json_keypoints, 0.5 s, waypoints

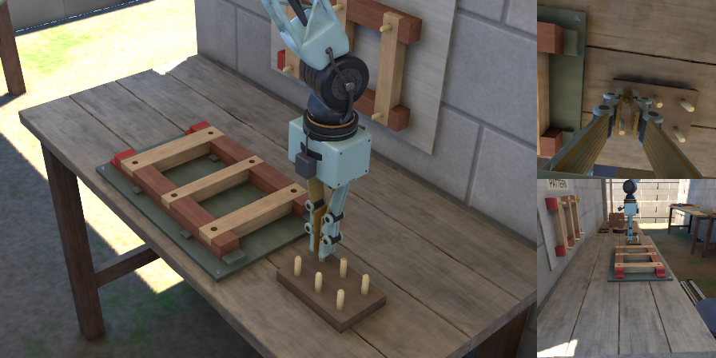R 780 -208 867, 0 0 -100, 0 -100 0, 11. Camera 74 -920 1693, 52 64 -57, 78 -63 0
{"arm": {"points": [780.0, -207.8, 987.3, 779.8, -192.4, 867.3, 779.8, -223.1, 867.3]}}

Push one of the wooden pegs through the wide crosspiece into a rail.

{"arm": {"points": [780.1, -207.9, 1006.9, 779.9, -197.7, 887.0, 779.9, -217.7, 886.9]}}
